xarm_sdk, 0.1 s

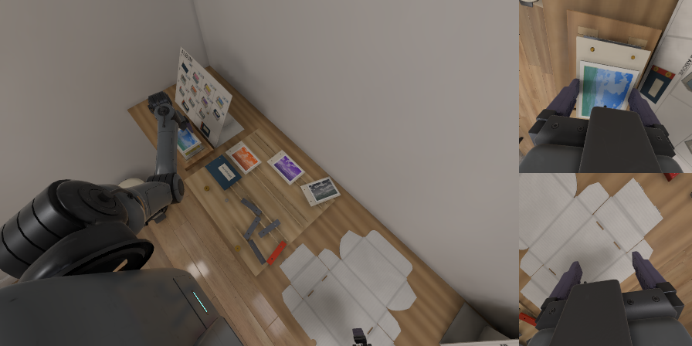R 251 -356 131, 27 -20 -94, -56 -83 2, 94. L 296 695 98, 0 -2 -100, 100 -6 0, 91. Base. Head 47 66. Camera 201 43 867, 28 30 -91, 73 -68 0
right.set_servo_cartesian([251.2, -356.1, 131.5, 179.0, -19.5, -34.0])
right.set_gripper_position(850)
left.set_servo_cartesian([296.3, 695.0, 97.9, 180.0, 1.3, 86.8])
left.set_gripper_position(824)
base.move(0.0, 0.0, 0.0)
head.move(46.9, 66.0)

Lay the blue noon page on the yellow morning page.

right.set_servo_cartesian([251.5, -355.9, 131.5, 179.0, -19.5, -34.0])
left.set_servo_cartesian([296.3, 695.0, 93.9, 180.0, 1.3, 86.8])
left.set_gripper_position(741)
